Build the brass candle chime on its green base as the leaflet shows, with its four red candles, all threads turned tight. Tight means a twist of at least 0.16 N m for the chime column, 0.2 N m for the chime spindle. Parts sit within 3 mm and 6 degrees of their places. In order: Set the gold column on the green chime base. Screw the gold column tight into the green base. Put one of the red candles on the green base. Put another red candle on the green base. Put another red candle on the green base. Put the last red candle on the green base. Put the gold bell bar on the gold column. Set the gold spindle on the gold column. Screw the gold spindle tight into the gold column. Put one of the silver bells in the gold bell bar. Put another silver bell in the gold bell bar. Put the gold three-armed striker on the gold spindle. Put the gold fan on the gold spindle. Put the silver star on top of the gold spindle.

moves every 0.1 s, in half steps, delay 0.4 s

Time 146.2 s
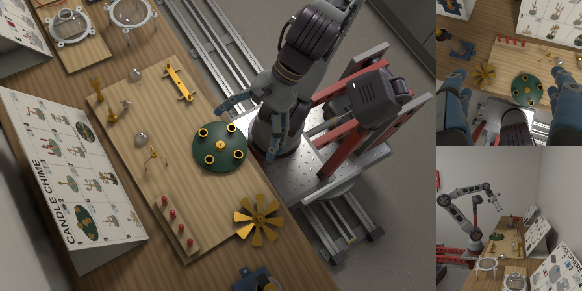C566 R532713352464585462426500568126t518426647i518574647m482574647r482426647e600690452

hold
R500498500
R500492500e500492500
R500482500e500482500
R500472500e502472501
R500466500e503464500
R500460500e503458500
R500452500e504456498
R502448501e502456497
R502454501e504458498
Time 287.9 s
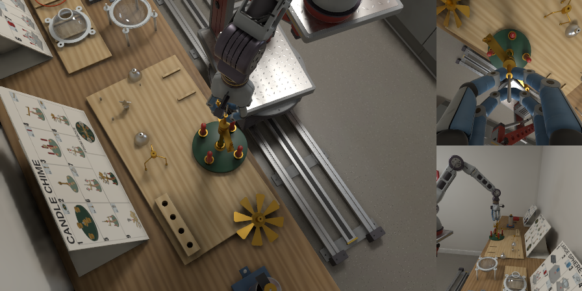C566 R523733374500600500411500546004t518491647i518511646m482506645r482495645e568618437

R502498484500610500500
R500500486500602500500t500513494i499484493m500485493r500515493
R499500492500564500500t500504498i500494498m500495498r500505498
R500498497500524500500t500499500i500500499m500501500r500499500
Ri500501500
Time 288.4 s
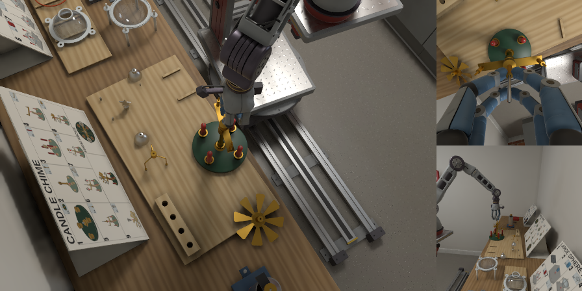C566 R525733371500600500494500600004t518491647i518511646m482506645r482495645e569618436

Rt500499500
Ri500501500m500500499r500500499
Rt500498500i500503500m500502500r500498500
Rt500494499i500507499m500507500r500492500
Ri500506500m500508501r500491501
Ri500503500
R500500500500492500500t500499500i500500501m500504501
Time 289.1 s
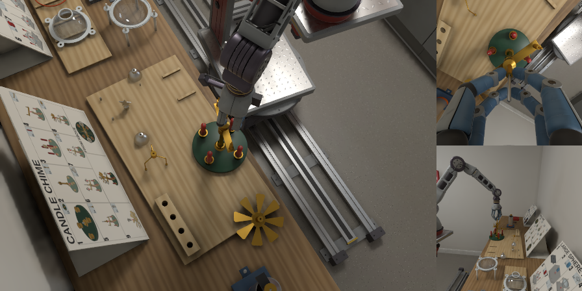C566 R525733369500600500533500594008t518488647i518513646m482508645r482493646e568619434

R500500507500454500500i500498501
R502500514500414500500r500499500
R500500517500394500500i500499500
R496500517499390502500m500501500
R492500514499390502500
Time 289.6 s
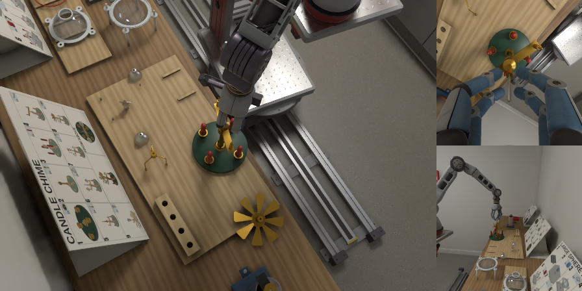C566 R525733369500600500531500595020t518482646i518518646m482515646r482484646e568619434

R491500513500390500500
R486500510502390501500
R484500508499390502500
R484500506500390500500
R483500503500390500500
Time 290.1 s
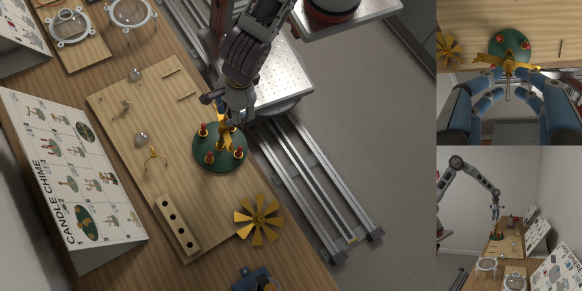C566 R525733373500600500442500581018t518483646i518517647m482517646r482484646e569618437

R482500497500390500500
R483500496500390500500
R487502491499390502500
R488500489499390502500
R490500486502390501500
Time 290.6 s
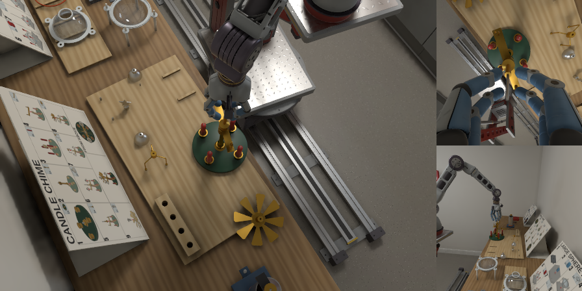C566 R521733375500600500400500492018t518483646i518517647m482517646r482484646e567618437

R493500485502390501500
R497500483500390500500
R500500483500390500500
R504502483500390500500
R508500486500390500500
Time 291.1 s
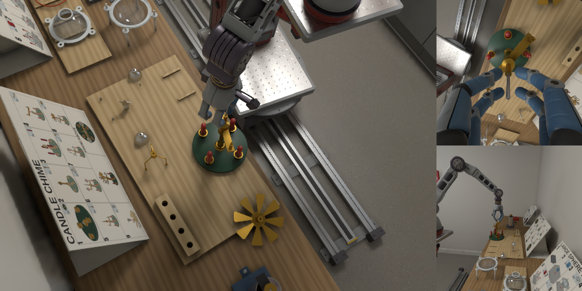C566 R517733372500600500456500410018t518483646i518517647m482517646r482484646e564620435

R509500487499390502500
R511500488499390502500
R514500490500390500500
R516500494500390500500
R517500497500390500500
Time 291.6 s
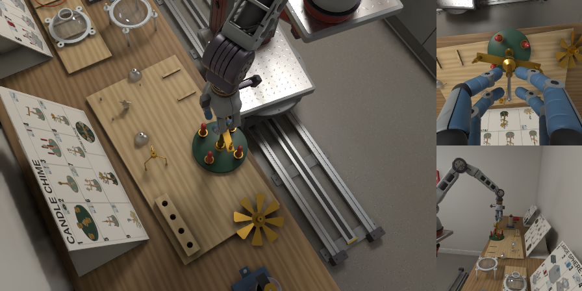C566 R517733368500600500555500416018t518483646i518517647m482517646r482484646e564622433

R516498502500398500500
R510500503500436500500
R504500501500476500500
hold
hold
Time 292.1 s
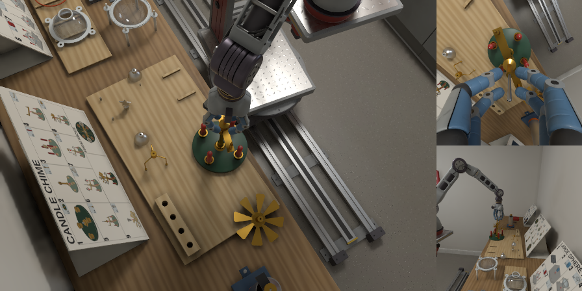C566 R521733366500600500600500505018t518483646i518517647m482517646r482484646e566621432

R505500503500456500500
R510500507500416500500
R508498506499438502500
R503500502500478500500
R502500501500496500500
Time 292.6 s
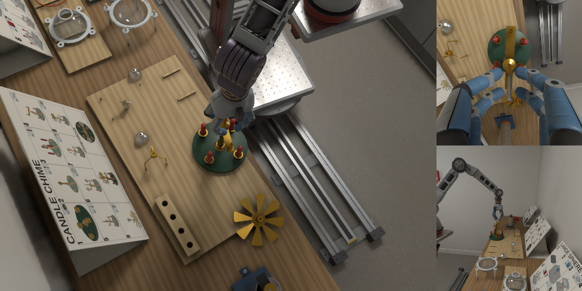C566 R523733366500600500594500533018t518483646i518517647m482517646r482484646e567621432

hold
R500500500
hold
hold
R501500498t500501500i500498500m500499500r500501500
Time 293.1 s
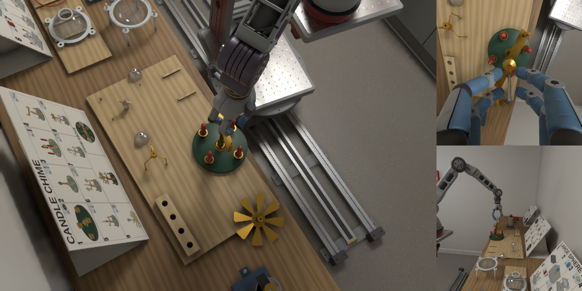C566 R524733367500600500573500568018t518483646i518517647m482517646r482484646e568620433

Rt500504500i500495500m500496500r500504500
Rt500504500i500495500
Rt500504500i500495500m500496500r500504500
Rt500504500i500495500m500495500r500504500
Rt500504500i500499499r500504500
Rt500504500i500500499m500495500r500504500
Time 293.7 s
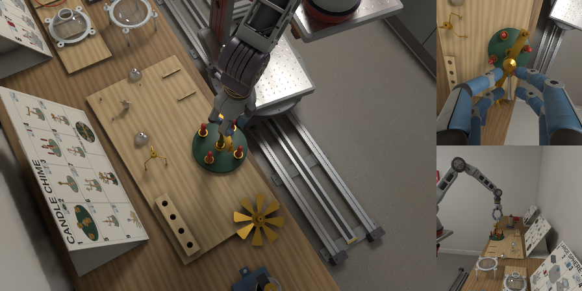C566 R524733367500600500573500568015t518484646i518515647m482516646r482484646e568620433

Rt500499500m500495500r500504500
Rm500495500r500504500
Rm500496500r500505500
Rt501508498i500491497m500493497r500507497
Rt501514495i500483493m500485492r500515492
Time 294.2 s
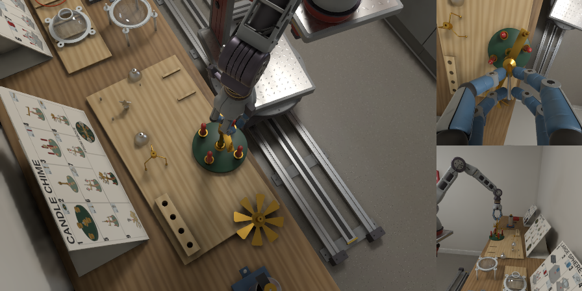C566 R524733367500600500573500568008t518489647i518513647m482510646r482490646e568620433

Rt500517492i500477489m500479487r500521487
Rr500520488
R500500500500508500500t500516492i500477489m500479488r500520489
R495500497500546500500
R487500494501586498500
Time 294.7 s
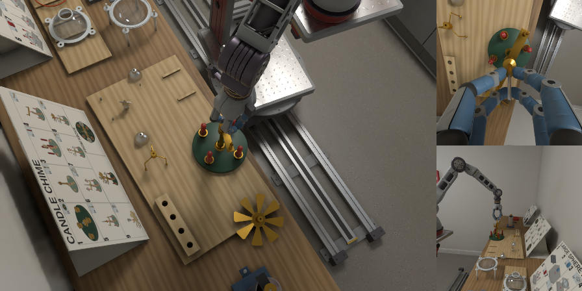C566 R524733367500600500573500568005t519490647i518512646m482506646r482494646e568620433

R485500494501606498500
R484500498500610500500
R484500501500610500500
R485500504500612500500
R485500507500612500500
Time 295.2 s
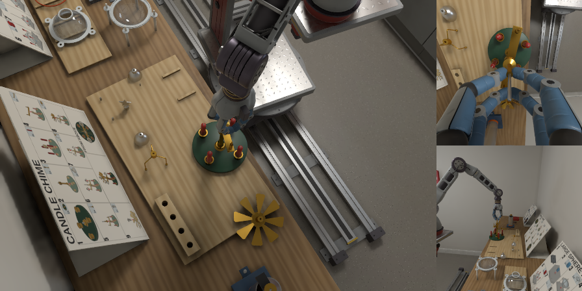C566 R523733366500600500592500540004t518491646i518511646m482505646r482495645e567621432

R487500511500610500500
R491500513500610500500
R492500514498612499500
R497500515498612499500
R500500514501610498500
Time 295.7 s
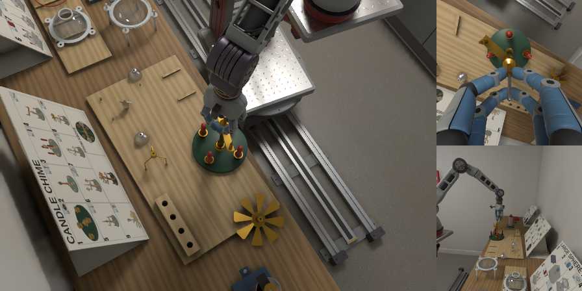C566 R518733367500600500581500442004t518491646i518511646m482505646r482495645e565622432

R502500514501610498500
R505500513500610500500
R509500511500612500500
R512500511500612500500
R514500508500610500500
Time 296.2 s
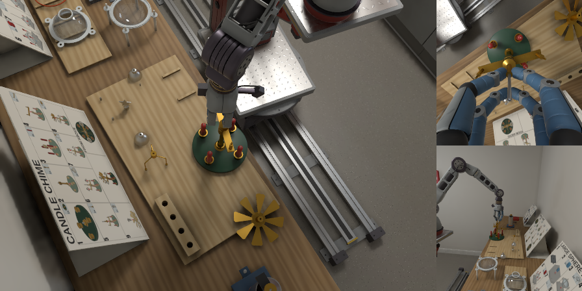C566 R517733371500600500491500400004t518490646i518510646m482505646r482495645e564621434

R515500503500610500500
R516500502500612500500
R517500497499612502500
R516500494500610500500
R514500490500610500500
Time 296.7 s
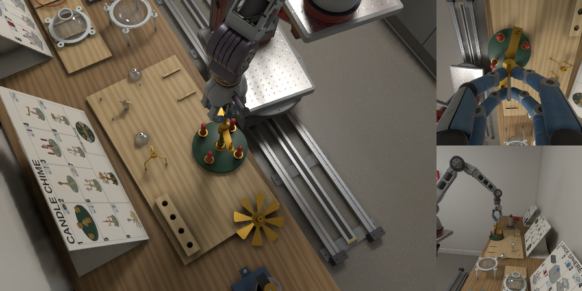C566 R519734375500600501410501457004t518490646i518510646m482505646r482495645e566619437

R512500486500610500500
R510500485500610500500
R506500485500610500500
R504500483500610500500
R500500483500612500500
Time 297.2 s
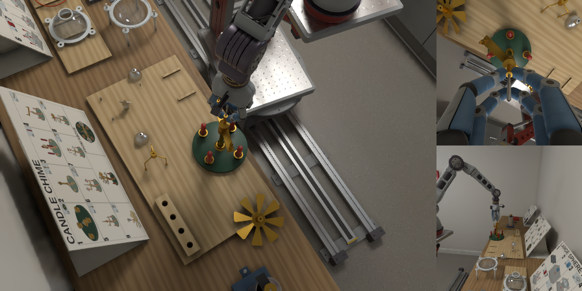C566 R524734374500600500417500556004t518491646i518511646m482505646r482495645e568618437

R497500483500604500500t500513494i500483492m500484492r500515492
R498500489500564500500t500504499i500494498m500494498r500505498
R500500497500522500500t500499500i500500501m500501500r500499500
R500500500i500501500
R500500500500500500500t500499499
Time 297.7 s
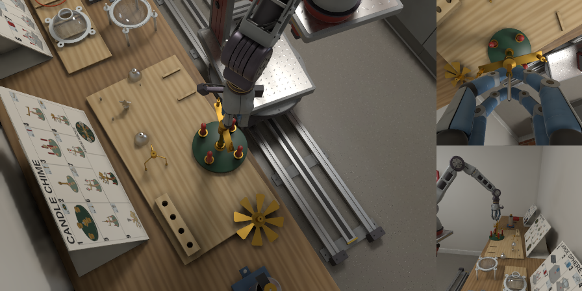C566 R526734370500600500506500600004t518491646i518511646m482505646r482495645e568619435

Rm500501499r500500499
Rt500497500i500502500m500502500r500498500
Rt500493500i500506499m500508500r500492500
Ri500507500m500508501r500492501
Rt500497500i500504500m500507501r500493501
R499500502500492500500i500500501
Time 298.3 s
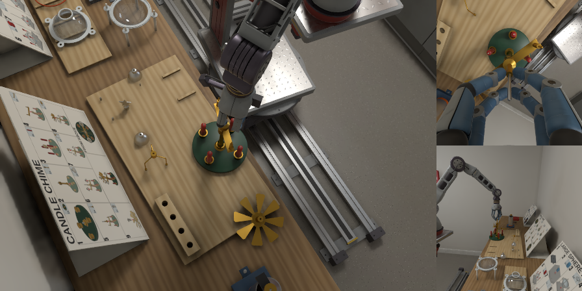C566 R525733369500600500534500594009t518488646i518513647m482508646r482493646e568619434

R500500507500454500500i500498500m500502500r500498500
R502500514500414500500
R501500516500394500500r500499500
R497500515499390502500
R492500514499390502500
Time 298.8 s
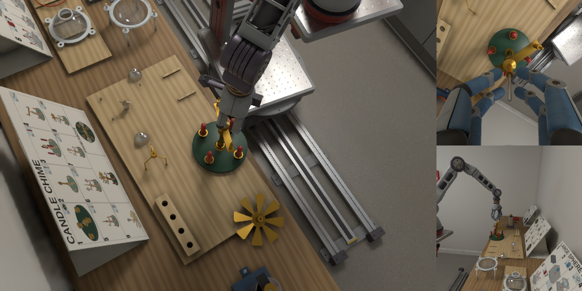C566 R525734369500600500527500596020t518483646i518518647m482516647r482484647e568619434

R490500515500390500500
R486500512500390500500
R484500508500390500500
R485500504500390500500
R484500501500390500500
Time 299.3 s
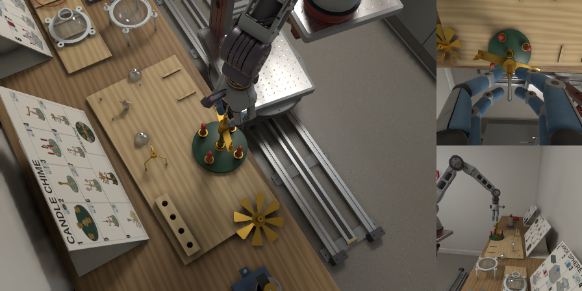C566 R525733373500600500435500576018t518483646i518517647m482517646r482484646e569618437

R484500498499390502500
R483502496499390502500
R486500492500390500500
R486500488502390501500
R490500486500390500500
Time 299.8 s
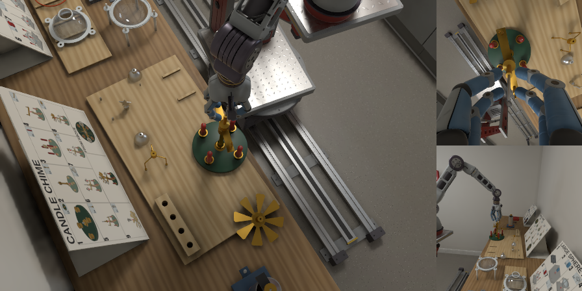C566 R520733375500600500402500482018t518483646i518517647m482517646r482483646e567618437

R493500485500390500500
R496500485499390502500
R500500483499390502500
R503500482500390500500
R506500485500390500500
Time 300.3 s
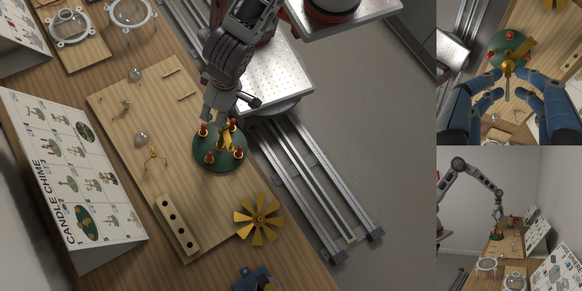C566 R517733372500600500465500406018t518483646i518517647m482517646r482483646e564620435

R509500487500390500500
R513500489500390500500
R516502492499390502500
R516500494499390502500
R517500497500390500500
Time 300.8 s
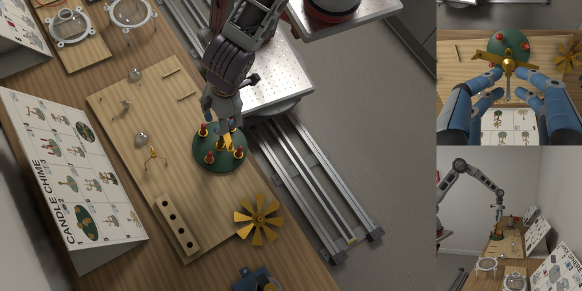C566 R518733367500600500562500422018t518483646i518517647m482517646r482483646e564622433

R514500500500398500500
R509500501500436500500
R504500501500476500500
hold
hold
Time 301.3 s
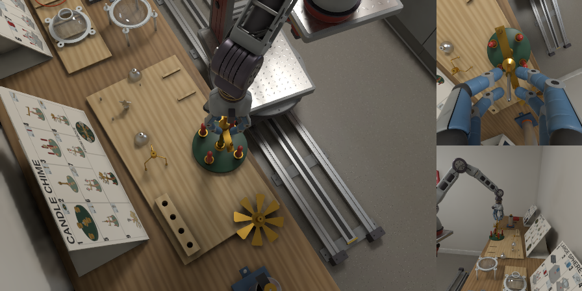C566 R522734366500600500599500513018t518483646i518517647m482517646r482483646e566622432

R505500503500456500500
R510498507499416502500
R509498504499436502500
hold
hold
